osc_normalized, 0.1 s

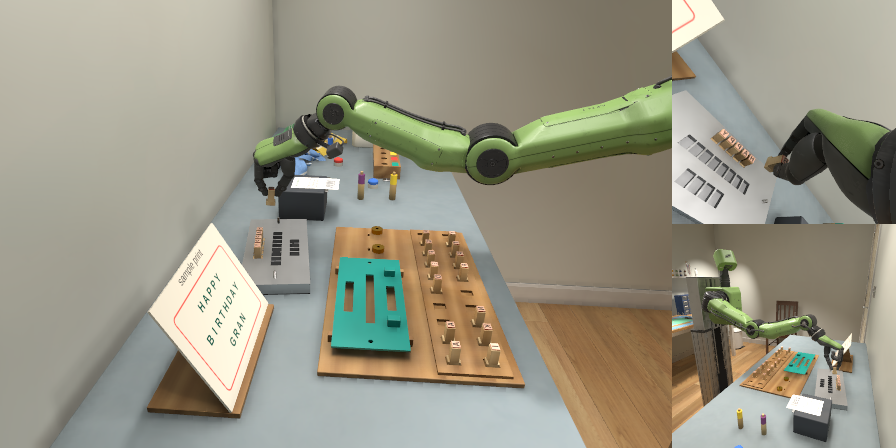R 786 -320 132, 14 -32 -94, 99 10 11, 1, tips 16 35 125, 17 58 126, 7 45 63, -10 43 55. Base. Camera 661 582 482, -1 -91 -42, -100 0 3

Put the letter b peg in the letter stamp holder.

[-0.014, -0.037, -0.077, 0.005, 0.008, -0.014, 0.99, 0.000, 0.000, 0.000, 0.000, 0.000, 0.000, 0.000, 0.000, 0.000, 0.000, 0.000, 0.000, 0.000, 0.000, 0.000]
